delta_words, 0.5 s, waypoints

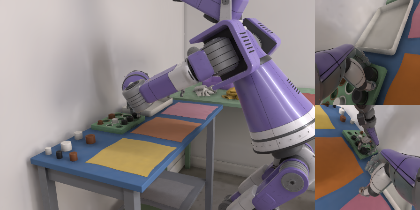R 79 361 1449, 0 100 0, -100 0 -5, 50, tips 15 14 124, 23 79 125, 6 79 125, -10 40 66. L -117 444 1407, 0 100 0, 41 0 -91, 47, tips 15 -16 124, 24 -78 125, 6 -78 125, -10 -40 66. Base. Camera 484, -1 27 96, 100 2 0

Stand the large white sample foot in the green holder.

R right 0 ccw 1 open 1t500500500i500500500r500500500 L left 5 up 37 near 7 open 8t500504500i500496500m500496500r500500500 B500500500
